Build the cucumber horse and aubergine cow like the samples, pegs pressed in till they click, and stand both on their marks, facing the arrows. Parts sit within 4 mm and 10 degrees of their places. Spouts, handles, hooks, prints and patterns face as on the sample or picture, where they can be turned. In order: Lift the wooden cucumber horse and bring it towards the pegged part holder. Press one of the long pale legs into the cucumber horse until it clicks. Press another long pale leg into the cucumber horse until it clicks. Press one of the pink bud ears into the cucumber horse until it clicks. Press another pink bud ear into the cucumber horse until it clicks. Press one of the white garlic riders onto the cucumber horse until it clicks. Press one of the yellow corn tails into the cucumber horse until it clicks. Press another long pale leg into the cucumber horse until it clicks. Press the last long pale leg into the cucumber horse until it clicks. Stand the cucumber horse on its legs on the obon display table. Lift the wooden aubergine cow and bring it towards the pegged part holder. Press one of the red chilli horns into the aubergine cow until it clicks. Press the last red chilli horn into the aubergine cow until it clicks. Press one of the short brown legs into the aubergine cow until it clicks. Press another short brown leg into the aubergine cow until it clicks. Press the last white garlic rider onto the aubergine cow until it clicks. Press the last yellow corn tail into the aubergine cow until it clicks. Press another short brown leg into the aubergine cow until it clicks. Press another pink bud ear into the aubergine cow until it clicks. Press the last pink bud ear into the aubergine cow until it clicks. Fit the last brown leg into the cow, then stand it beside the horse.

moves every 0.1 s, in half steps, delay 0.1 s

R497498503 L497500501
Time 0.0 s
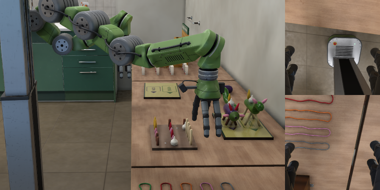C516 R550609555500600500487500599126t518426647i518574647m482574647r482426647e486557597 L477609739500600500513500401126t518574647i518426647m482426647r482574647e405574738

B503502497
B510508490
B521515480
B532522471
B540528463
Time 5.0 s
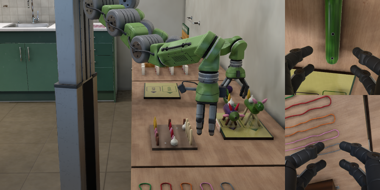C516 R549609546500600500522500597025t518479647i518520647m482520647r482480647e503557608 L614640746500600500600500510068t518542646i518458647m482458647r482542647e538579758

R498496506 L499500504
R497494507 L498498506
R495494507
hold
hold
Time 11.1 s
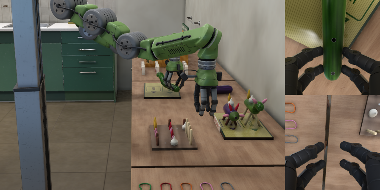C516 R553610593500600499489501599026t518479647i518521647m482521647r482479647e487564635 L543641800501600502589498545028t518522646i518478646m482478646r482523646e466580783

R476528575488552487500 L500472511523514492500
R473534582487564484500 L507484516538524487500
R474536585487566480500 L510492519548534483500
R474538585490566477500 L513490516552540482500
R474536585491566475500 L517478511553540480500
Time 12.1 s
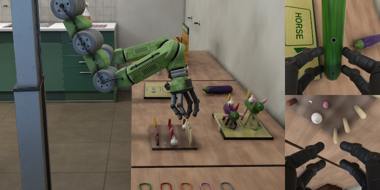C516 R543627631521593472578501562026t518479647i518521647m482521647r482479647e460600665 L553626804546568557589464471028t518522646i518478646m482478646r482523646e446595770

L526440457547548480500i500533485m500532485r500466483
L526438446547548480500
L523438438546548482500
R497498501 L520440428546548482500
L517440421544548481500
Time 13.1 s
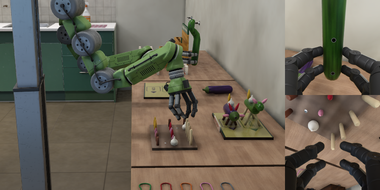C516 R542628633522593471579500561026t518479647i518521647m482521647r482479647e459601666 L564595765598506520520504402028t518522646i518478646m482478646r482522646e427601768

L489466405535546482500
L488474424528536485500
L489482446520526489500
L489488457517522490500
L490488459517522490500
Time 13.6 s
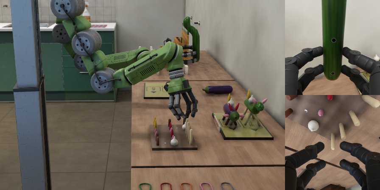C516 R542628633522593471579500561026t518479647i518521647m482521647r482479647e459601666 L562587744599492487490529405028t518522646i518478646m482478646r482522646e425596768

L486488455517522490500
L478490443523528486500
L472494430528536483500
L465506426533542481500
L459522425537548478500
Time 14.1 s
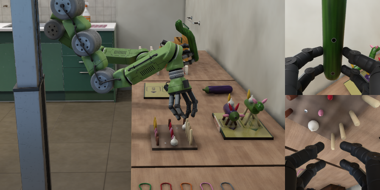C516 R542628633522593471579500561026t518479647i518521647m482521647r482479647e459600666 L557585728591486460472551419028t518522646i518478646m482478646r482522646e426579768

L453540436536552474500
L449552451536552469500
L447556476532548463500
L449554503527544455500
L458544535519538447500
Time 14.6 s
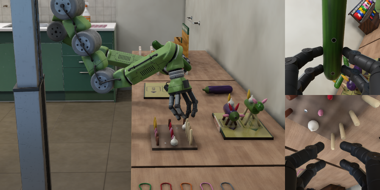C516 R542628633522593471579500561026t518479647i518521647m482521647r482479647e459601666 L544597714560484422464582455028t518522646i518478646m482478646r482522646e434583770

L470530559512530444500
L483514564507520451500
L491504555503510465500
L495496535500504478500
hold
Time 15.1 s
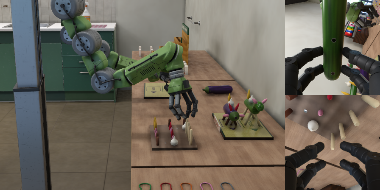C516 R542628633522593471579500561026t518479647i518521647m482521647r482479647e459601666 L537603727535472411492594467028t518522646i518478646m482478646r482522646e446587775

L499496504
hold
hold
hold
hold
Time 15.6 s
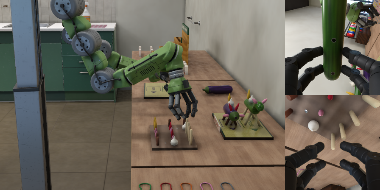C516 R542628633522593471579500561026t518479647i518521647m482521647r482479647e459601666 L537603727534471411494594467028t518522646i518478646m482478646r482522646e447587776

R498500499 L498498499
hold
hold
hold
R506500490
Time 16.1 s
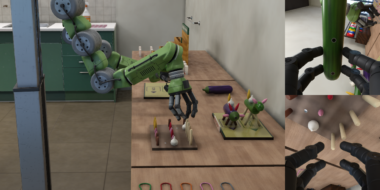C516 R542628633522593471579500561026t518479647i518521647m482521647r482479647e459601666 L537603727534471411494594467028t518522646i518478646m482478646r482522646e447587776

R515504478
R528516464
R535528456
R524544467
R510552485
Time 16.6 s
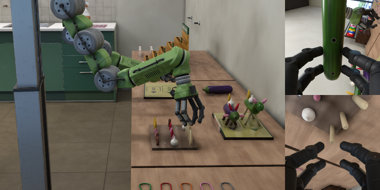C516 R549635624521593471580501561026t518479647i518521647m482521647r482479647e464597662 L537603727534471411494594467028t518522646i518478646m482478646r482522646e447587776

R499546497501500498500
R497530501
R497514503
hold
R497500501
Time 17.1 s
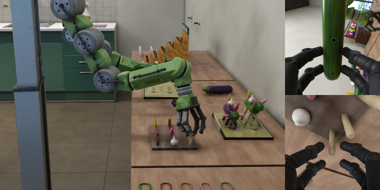C516 R550642624522593472580500561026t518479647i518521647m482521647r482479647e463598662 L537603727534471411494594467028t518522646i518478646m482478646r482522646e447587776

hold
Rt500503500i500497500m500497500r500503500
R498500499t500506500i500495500m500495500r500505500
R498502499500498500500i500495500m500494500r500505500
R498502499t500506500i500494500m500494500r500506500
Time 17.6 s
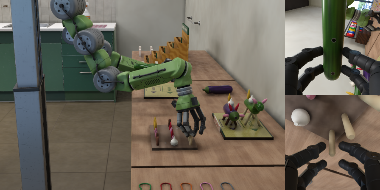C516 R550643624522593472579500561017t518484647i518517647m482517647r482483647e463598662 L537603727534471411494594467028t518522646i518478646m482478646r482522646e447587776

Rt500506500i500494500m500494500r500506500
R497500501t500506500i500494500m500494500r500506500
Rt500506500i500494500m500494500r500506500
Rt500500499i500499500m500494500r500506500
Ri500500499m500494500r500506500
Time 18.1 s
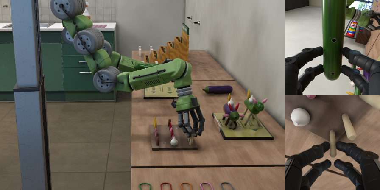C516 R550643624522593472579500561008t518489648i518513648m482508647r482491647e463598662 L537603727534471411494594467028t518522646i518478646m482478646r482522646e447587776

Rt500506498i500492497m500496498r500504498
Rt500511497i500486495m500491495r500509495
Rt500515495i500481492m500486492r500514492
Rt500514494i500480491m500485492r500515492
hold
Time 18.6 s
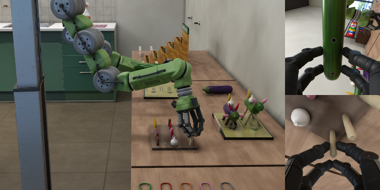C516 R550643624522594472579500561006t518491647i518512647m482505646r482494646e463598662 L537603727534471411494594467028t518522646i518478646m482478646r482522646e447587776

Rm500486493r500514493
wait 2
R497488501 Lt500475489i500532486m500532486
R497478501
R498464499
R499450504
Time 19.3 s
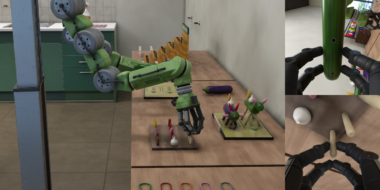C516 R550639624522593472579500561006t518491647i518512647m482505646r482494646e463598662 L537603727534471411494594467028t518522646i518478646m482478646r482522646e447587776

R499428513502500501500
R500412526506500502500
R503410546512498507500
R505422562520498510500
R504446553516498509500
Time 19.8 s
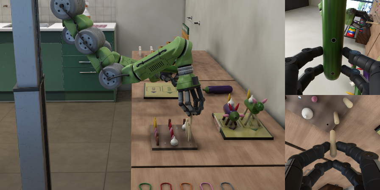C516 R550619632519596480578498562006t518491647i518512647m482505646r482494646e471593662 L537603727534471411494594467028t518522646i518478646m482478646r482522646e447587776

R502470533511498504500
R500482522507498503500
R499482519507500503500
R497484518507500505500
R497484518507500505500
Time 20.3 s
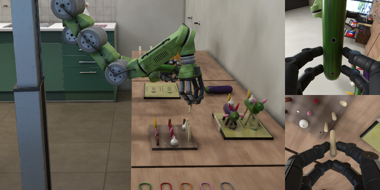C516 R551614639515598487578496562006t518491647i518512647m482505646r482494646e475590662 L537603727534471411494594467028t518522646i518478646m482478646r482522646e447587776

R499484519507498503500 L497498501
R503486519506498502500
R501486518506500502500
R499476530509500504500
R496462552517498507500
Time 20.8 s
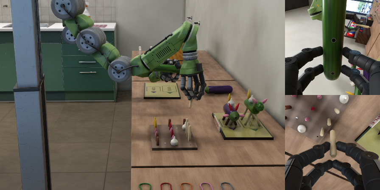C516 R551611645512599494578495563006t518491647i518512647m482505646r482494646e477585662 L537603727534471411494594467028t518522646i518478646m482478646r482522646e447587776

R499448566521496506500
R503442579525496508500
R503442588528496511500
R505444595529496514500
R502448596530496512500
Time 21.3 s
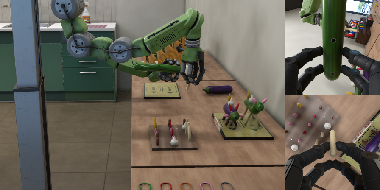C516 R552597666502599516577488563006t518491647i518512647m482505646r482494646e479564666 L537603727534471411494594467028t518522646i518478646m482478646r482522646e447587776

R502452596530496512500
R502456598530498512500
R501460600528498511500
R498468601528496511500
R495482599523496507500e516494526
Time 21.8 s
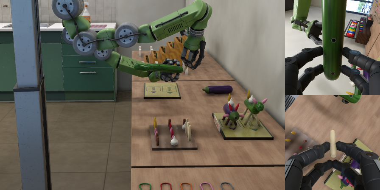C516 R552587693490591540576481562006t518491647i518512647m482505646r482494646e484552671 L537603727534471411494594467028t518522646i518478646m482478646r482522646e447587775

R492500594517498505500e506508528
R487514570e499524523 Le504498501
R485522542504500501500
R488516519
hold
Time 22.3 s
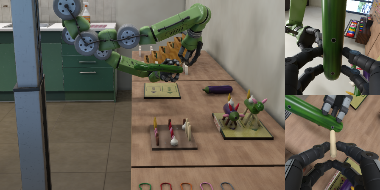C516 R550590709487587547576478561006t518491647i518512647m482505646r482494646e484557676 L537603727534471411494594467028t518522646i518478646m482478646r482522646e447587776

hold
hold
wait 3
R496498499
hold
hold
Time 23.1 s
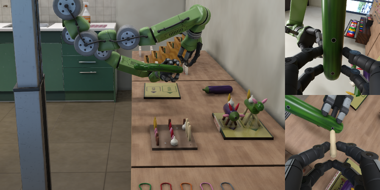C516 R550590709487587547576478561006t518491647i518512647m482505646r482494646e484557676 L537603727534471411494594467028t518522646i518478646m482478646r482522646e447587776

hold
R496504505
R494512510502500501500
R492512510
R493508508
R492508510
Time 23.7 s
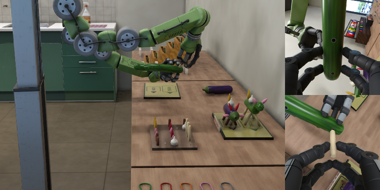C516 R550592711487587548576478561006t518491647i518512647m482505646r482494646e483559677 L537603727534471411494594467028t518522646i518478646m482478646r482522646e447587776

R492508510
hold
hold
hold
R497500501t500515493i500476489m500483491r500517491
R497502503t500522487i500467481m500473483r500527483
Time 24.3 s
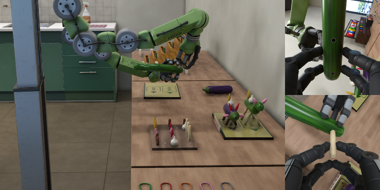C516 R549593712487587548577478561005t518491647i518512647m482505646r482494646e483560677 L537603727534471411494594467028t518522646i518478646m482478646r482522646e447587776

R493506506t500524486i500464479m500471481r500529481
R492510510m500471481
R493514512
R491514511
R492512510500500500500
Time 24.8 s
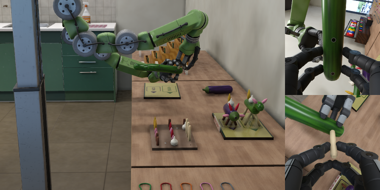C516 R548595713487587548577478560004t518492646i518512647m482505645r482495645e482562678 L537604728535471411494594467028t518522646i518478646m482478646r482522646e446587776

hold
hold
hold
R495500502t500512495i500480492m500484492r500516492
R497494497t500499500i500499500m500499500r500501500
Ri500501500m500501500r500499500
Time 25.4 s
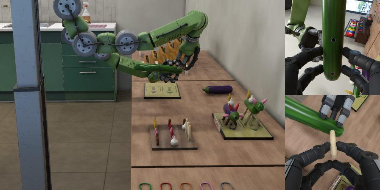C516 R549594713487586549577477560006t518490647i518513647m482506646r482494646e482562677 L537604728535471411494594467028t518522646i518478646m482478646r482522646e446587776

R496500500t500499500i500501500m500501500r500499500
R496500500t500499499i500502499m500501499r500499499
R499496497t500498499i500502499m500502499r500498499
R503486486t500491499i500508499m500510500r500490500
R510476470t500492500i500506500m500510501r500490501
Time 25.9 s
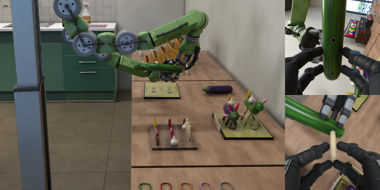C516 R549594712487587548577478560015t518486646i518517647m482510645r482490645e483561677 L537603727534471411494594467028t518522646i518478646m482478646r482522646e447587776

R514472443496504500500t500495501i500503500m500509501r500492501
R515480420488508502500i500499500r500496501 L498498499499502502500
R507502403474516505500e503454477 L498498499496504509500e508500501
R498528398460522508500 L497498501492508520500
R491544399451528508500r500499500 L496498500485512537500
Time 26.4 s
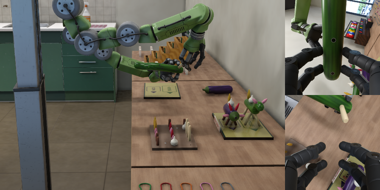C516 R552593691489593534583490555022t518481647i518519647m482519646r482482647e484551672 L537603727533471410486593465028t518522646i518478646m482478646r482522646e447587776

R488552402448532505500 L497498501479516552500
R487554404450534501500 L497498501476518559500
R489558405449534499500 L497498501476520559500
R488560407449534497500 L497498501475522561500
R487564409449532492500e481552505 L498498499475522561500
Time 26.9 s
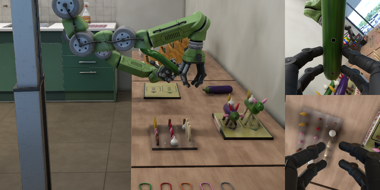C516 R550608664491599494596510527022t518481647i518519647m482519646r482481647e479560671 L537603727534469411438564454028t518522646i518478646m482478646r482522646e448586776

R487568410448532490500e477556504 L498498499475522561500e506498500
R486570412450532486500 L496498500475522561500
R485574414453530483500 L497498501475522561500
R486576421459526484500e485544500 L497496501473522560500e504500500
R490582440472516489500e491518501 L497498501473522560500e500510500
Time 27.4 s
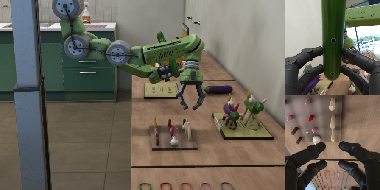C516 R547626639495590456600504496022t518481647i518519647m482519646r482481647e473574671 L537602727534467412408509462028t518522646i518478646m482478646r482522646e449585776

R492584460484508491500 L497500501475522561500
R494568483 L498498499475524561500
R497546497 L497498501475524561500
R497524501e502506501 L497498501475524561500e502506501
R497508503 L497498501476522559500
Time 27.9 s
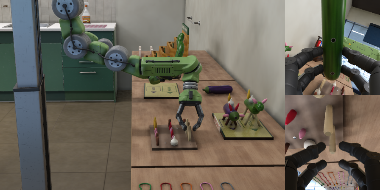C516 R547642634496587450600500492022t518481647i518519647m482519646r482481647e472578670 L537603727534466412414450486028t518522646i518478646m482478646r482522646e449586775

L496498500474524559500
L496496500474524559500e506500500
L497498501476524559500
L497498501478522554500
L497498501483518543500
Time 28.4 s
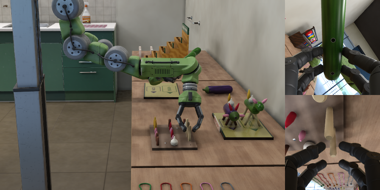C516 R547642634496587450600500492022t518481647i518519647m482519646r482481647e472578670 L537603727534464413452414517028t518522646i518478646m482478646r482522646e449586775

L498498499488512530500
L498498499494506515500
hold
hold
hold
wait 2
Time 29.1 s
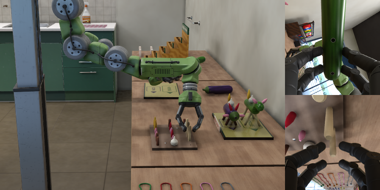C516 R547642634496587450600500492022t518481647i518519647m482519646r482481647e472578670 L537603727534464413466409524028t519522646i518477646m482478646r482522646e450586775

L496496500
hold
hold
hold
R498502499t500505500i500495500m500496500r500505500
R499504497
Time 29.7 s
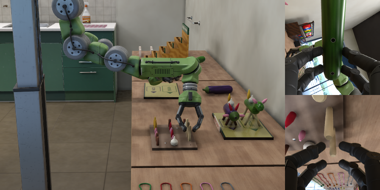C516 R547642634496587450600500492020t518482647i518518647m482518646r482482647e472578670 L537602727534464413465409524028t519522646i518477646m482478646r482522646e449586775

Rt500505500i500495500m500496500r500505500 L497498501
Rt500505500i500495500m500495500r500505500
R497500501t500505500i500495500r500505500
Rt500505500i500495500m500495500r500505500
Rt500500499i500500499m500495500r500505500
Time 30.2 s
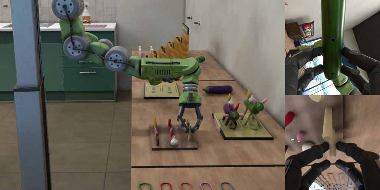C516 R547642634496587450600500492008t518489647i518513647m482511646r482490647e472578670 L537602727534464413465409524028t519522646i518477646m482478646r482522646e449586775

R497498501i500500499m500495500r500505500
R497490501m500495500r500505500
R497478501t500502499i500498499m500499499r500502499
R497464501t500506498i500491497m500494497r500507496
R497448501t500510496i500485494m500488493r500513493
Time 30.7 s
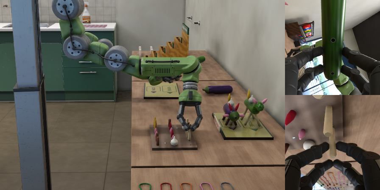C516 R547639634496587450600500492008t518489646i518513646m482507646r482494646e472577670 L537602727534464413465409524028t519522646i518477646m482478646r482522646e449586775

R497426512504498501500t500512495i500483492m500485492r500515492
R497410525510494502500i500484493
R497406544520484504500
R498410559531476504500
R499416573535472503500e497448501 Le504502501
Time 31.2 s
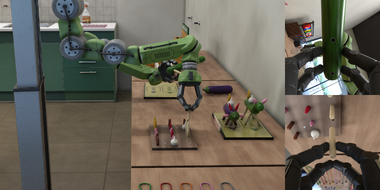C516 R547617642500593462600502503006t518490646i518511646m482506645r482495645e470569671 L537602727534464413465409524028t519522646i518477646m482478646r482522646e449586775

R498422579538470502500
R499426584539466499500
R497432587540466497500
R496436589540466497500
R498438592539466494500
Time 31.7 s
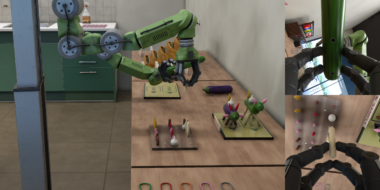C516 R547599665507600496595494532006t518490646i518511646m482506645r482495645e468559671 L537602727534464413465409524028t519522646i518477646m482478646r482522646e449586775

R497440594539466490500
R496444595538466487500
R495452597538466487500
R495460599536468485500
R494476601529474486500
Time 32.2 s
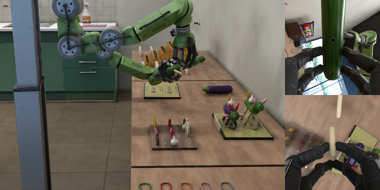C516 R547585691514594532580470553006t518490646i518511646m482506645r482495645e467559673 L537602727534464413465409524028t519522646i518477646m482478646r482522646e449586775

R492496596522482489500
R491512572
R490522546505498498500
R492516520
hold
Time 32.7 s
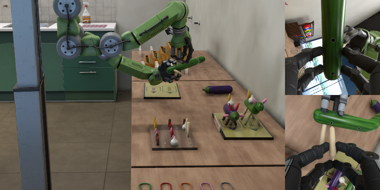C516 R545588708516590542574461556006t518490646i518511646m482506645r482495645e466565676 L537602727534464413465409524028t519522646i518477646m482478646r482522646e449586775

R498498499
hold
hold
R495502502501502498500
R491504505501504496500
